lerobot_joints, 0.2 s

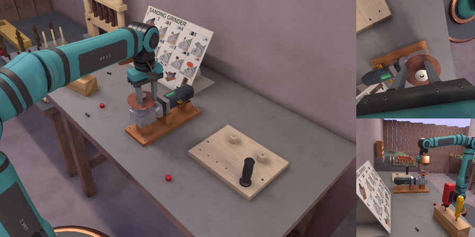R joints -46 -8 107 0 81 -67, 416 366 175, 1 0 -100, -92 -39 0, 44. Base. Camera 342 -537 810, 16 76 -63, 98 -20 0
{"j1.pos": -46.0, "j2.pos": -8.2, "j3.pos": 106.7, "j4.pos": -0.5, "j5.pos": 81.3, "j6.pos": -67.0, "grip.pos": 40, "forward.pos": 0.0, "left.pos": 0.0, "turn_left.pos": 0.0}

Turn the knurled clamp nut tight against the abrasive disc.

{"j1.pos": -48.5, "j2.pos": -7.6, "j3.pos": 106.1, "j4.pos": 0.0, "j5.pos": 81.4, "j6.pos": -64.4, "grip.pos": 40, "forward.pos": -0.1, "left.pos": 0.0, "turn_left.pos": 0.0}
